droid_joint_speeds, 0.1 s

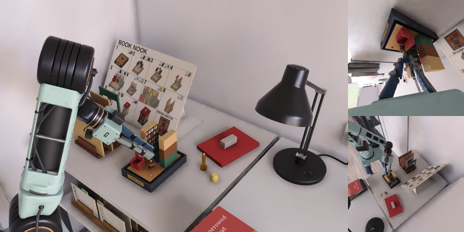R joints 16 21 73 133 -74 71 -43, 409 142 105, 60 -38 -70, 54 84 0, 20. Torso joints 184. Base. Camera -19 -599 817, 48 67 -57, 80 -60 -3

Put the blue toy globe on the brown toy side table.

[-0.08, 0.07, -0.08, 0.03, -0.07, 0.01, 0.09, 1.00, 0.000, 0.000, 0.000, 0.00]
